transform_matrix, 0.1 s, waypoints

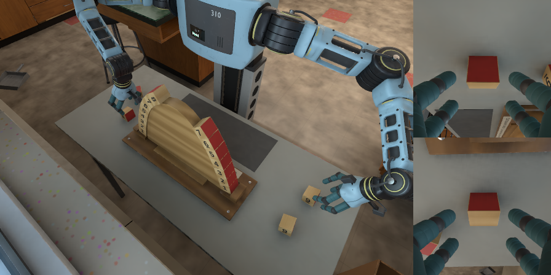R 371 -223 842, 0 -27 -96, 100 -2 0, 55, tips 18 -36 131, 19 36 131, -19 36 131, -19 -36 131. L 250 557 832, -1 -48 -88, 100 -3 0, 55, tips 18 36 131, 19 -35 131, -19 -36 131, -19 35 131. Base. Camera 716 466 1520, -48 -38 -79, -61 79 -1
right matrix: 0.016 1.000 -0.004 0.371 0.964 -0.017 -0.265 -0.223 -0.265 0.001 -0.964 0.842; gripper: 0.055; thumb: 0.018 -0.036 0.131; index: 0.019 0.036 0.131; middle: -0.019 0.036 0.131; ring: -0.019 -0.036 0.131
left matrix: 0.032 0.999 -0.014 0.250 0.878 -0.035 -0.477 0.557 -0.478 0.003 -0.879 0.832; gripper: 0.055; thumb: 0.018 0.036 0.131; index: 0.019 -0.035 0.131; middle: -0.019 -0.036 0.131; ring: -0.019 0.035 0.131
base: 0.000 0.000 0.000

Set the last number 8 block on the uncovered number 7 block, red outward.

right matrix: 0.026 1.000 -0.005 0.372 0.964 -0.026 -0.265 -0.226 -0.265 0.002 -0.964 0.833
left matrix: 0.032 0.999 -0.015 0.250 0.878 -0.035 -0.477 0.557 -0.478 0.002 -0.879 0.832; index: 0.019 -0.036 0.131; ring: -0.019 0.036 0.131
